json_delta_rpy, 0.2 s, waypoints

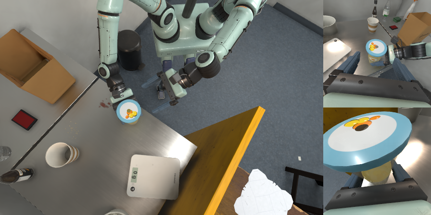R 429 -390 53, 83 25 -50, 29 -96 0, 76. L 403 -302 209, 18 -82 -55, -98 -21 0, 94. Camera 587 -348 750, -25 14 -96, 18 98 9

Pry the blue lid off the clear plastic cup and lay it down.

{"right": {"position": {"x": 0.0, "y": 0.0, "z": 0.2}, "rotation": {"roll": -0.2, "pitch": 0.1, "yaw": 0.0}, "grip": 0.79}, "left": {"position": {"x": 3.9, "y": -13.6, "z": -8.1}, "rotation": {"roll": -0.2, "pitch": 0.0, "yaw": 0.1}}}
